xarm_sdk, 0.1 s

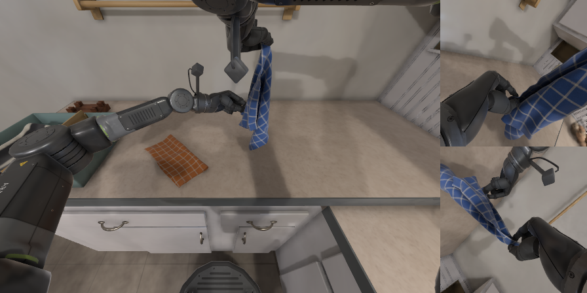R 503 -105 374, 53 -83 -19, 70 55 -46, 0, tips 15 42 123, 16 54 125, 7 45 63, -10 43 56, -22 42 51. L 544 -89 180, -27 -90 -33, -96 29 0, 0, tips 15 -40 124, 18 -53 124, 7 -45 63, -10 -43 56, -22 -42 51. Base. Head 0 42. Camera 92 1 436, 72 0 -69, 0 -100 0
right.set_servo_cartesian([503.1, -105.1, 374.3, -112.3, 60.5, -167.2])
right.set_gripper_position(0)
right.move_thumb(15.1, 41.7, 123.0)
right.move_index(16.5, 54.4, 124.5)
right.move_middle(6.5, 45.0, 62.7)
right.move_ring(-10.1, 43.2, 55.9)
right.move_little(-22.0, 42.0, 50.9)
left.set_servo_cartesian([543.8, -89.4, 179.7, 179.6, -70.5, -106.3])
left.set_gripper_position(0)
left.move_thumb(15.0, -40.4, 123.5)
left.move_index(18.1, -53.4, 124.4)
left.move_middle(6.6, -44.9, 62.8)
left.move_ring(-10.1, -43.4, 55.8)
left.move_little(-21.6, -41.6, 51.3)
base.move(0.0, 0.0, 0.0)
head.move(0.1, 42.0)

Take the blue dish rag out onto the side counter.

right.set_servo_cartesian([498.7, -106.6, 374.2, -114.5, 62.3, -163.7])
right.move_thumb(16.7, 54.6, 118.2)
right.move_index(19.0, 40.1, 118.5)
right.move_middle(6.5, 44.2, 63.1)
right.move_ring(-10.2, 43.5, 55.7)
right.move_little(-21.6, 42.0, 50.8)
left.set_servo_cartesian([543.7, -78.4, 185.7, 179.3, -66.9, -107.5])
left.move_thumb(17.0, -54.5, 118.0)
left.move_index(19.2, -41.9, 119.1)
left.move_middle(6.6, -44.9, 62.7)
left.move_ring(-10.3, -43.7, 55.5)
left.move_little(-21.2, -41.6, 51.3)
base.move(0.0, 0.2, 0.0)
